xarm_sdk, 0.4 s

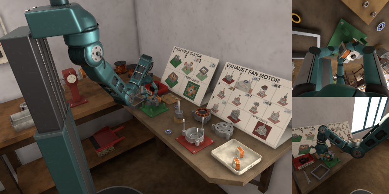R 357 328 67, 10 -25 -96, 35 -90 27, 29, tips 0 -14 148, 23 14 152, -23 13 152. Base. Camera 170 -848 732, 12 87 -49, 98 -19 -9
arm.set_servo_cartesian([357.0, 327.9, 66.6, 164.3, -0.2, 21.2])
arm.set_gripper_position(164)
arm.move_thumb(0.0, -13.7, 147.6)
arm.move_index(23.4, 13.5, 151.7)
arm.move_middle(-23.3, 13.5, 151.7)
base.move(0.0, 0.0, 0.0)

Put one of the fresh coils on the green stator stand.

arm.set_servo_cartesian([357.3, 326.7, 73.9, 164.2, -0.2, 21.2])
arm.set_gripper_position(288)
arm.move_thumb(0.0, -33.8, 152.9)
arm.move_index(29.4, 16.8, 152.8)
arm.move_middle(-29.6, 17.1, 152.7)
